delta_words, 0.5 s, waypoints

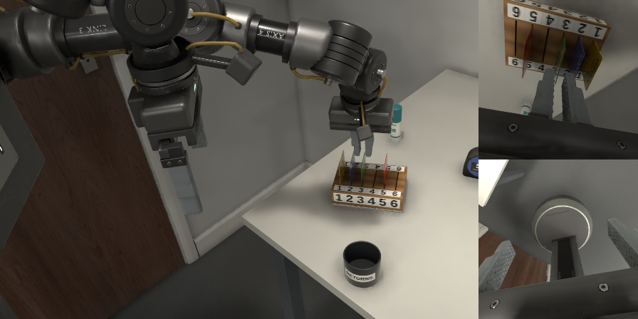R -114 353 443, 0 100 0, 1 0 -100, 110. L 144 623 772, 6 99 16, -94 0 34, 11. Camera 743, -11 62 78, 99 17 0

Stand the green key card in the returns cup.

R right 0 L right 1 down 31 tipaway 0
